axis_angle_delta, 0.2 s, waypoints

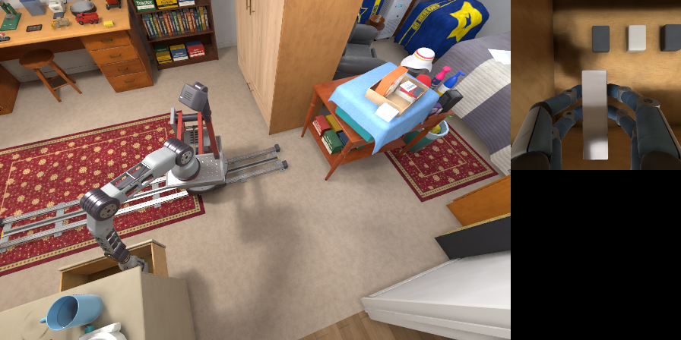R 817 -368 463, 33 6 -94, 18 -98 0, 27, tips 18 -22 146, 18 21 146, -18 21 146, -18 -22 146. Base. Camera 1029 290 1905, -48 10 -87, 16 99 2

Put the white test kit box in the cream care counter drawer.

position: 0.0 0.0 0.0; gripper: 4.9; thumb: 0.0 -1.2 0.0; index: 0.0 1.4 0.0; middle: 0.0 1.4 0.0; ring: 0.0 -1.2 0.0
base: 0.0 0.0 0.0
